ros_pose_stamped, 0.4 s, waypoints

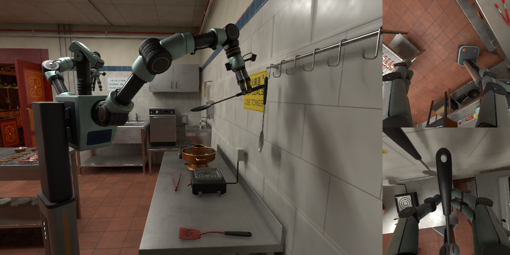R 439 -663 650, 20 -27 -94, -77 -64 2, 15, tips 0 -16 144, 12 16 146, -12 15 146. L 325 497 677, 0 0 -100, 0 -100 0, 126, tips 0 75 145, 12 -74 147, -12 -74 147. Camera -357 -1069 628, 74 66 -15, 67 -75 0
right_pose: {position: {x: 0.4390, y: -0.6634, z: 0.6500}, orientation: {x: 0.892, y: -0.419, z: 0.149, w: 0.080}}
right_gripper: {position: 0.0151}
right_thumb: {thumb_x: 0.0000, thumb_y: -0.0164, thumb_z: 0.1443}
right_index: {index_x: 0.0115, index_y: 0.0164, index_z: 0.1458}
right_middle: {middle_x: -0.0115, middle_y: 0.0152, middle_z: 0.1459}
left_pose: {position: {x: 0.3252, y: 0.4975, z: 0.6767}, orientation: {x: -1.000, y: 0.000, z: 0.001, w: 0.000}}
left_gripper: {position: 0.1261}
left_thumb: {thumb_x: 0.0000, thumb_y: 0.0751, thumb_z: 0.1454}
left_index: {index_x: 0.0115, index_y: -0.0741, index_z: 0.1465}
left_middle: {middle_x: -0.0115, middle_y: -0.0741, middle_z: 0.1465}

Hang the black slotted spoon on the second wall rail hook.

right_pose: {position: {x: 0.4566, y: -0.6936, z: 0.7074}, orientation: {x: 0.892, y: -0.388, z: 0.216, w: 0.081}}
right_gripper: {position: 0.0006}
right_thumb: {thumb_x: 0.0000, thumb_y: 0.0129, thumb_z: 0.1275}
right_index: {index_x: 0.0115, index_y: -0.0084, index_z: 0.1345}
right_middle: {middle_x: -0.0115, middle_y: -0.0088, middle_z: 0.1346}
left_pose: {position: {x: 0.3236, y: 0.4964, z: 0.6775}, orientation: {x: -1.000, y: 0.000, z: 0.000, w: 0.000}}
